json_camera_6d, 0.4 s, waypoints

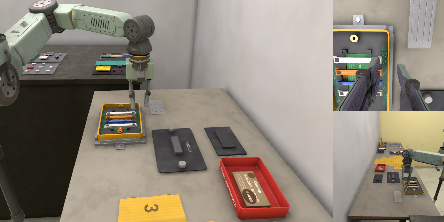R -91 -33 871, -5 84 54, 99 -3 15, 31. Base. Camera 459, 3 -88 -47
{"arm": {"position": [-0.091, -0.033, 0.871], "rotation": [-0.142, -0.539, 0.830, 0.989, -0.035, 0.147], "gripper": 0.031}, "base": [0.000, 0.000, 0.000]}

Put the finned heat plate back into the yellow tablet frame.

{"arm": {"position": [-0.045, -0.056, 0.956], "rotation": [-0.137, -0.488, 0.862, 0.990, -0.035, 0.138], "gripper": 0.050}, "base": [0.000, 0.000, -0.001]}
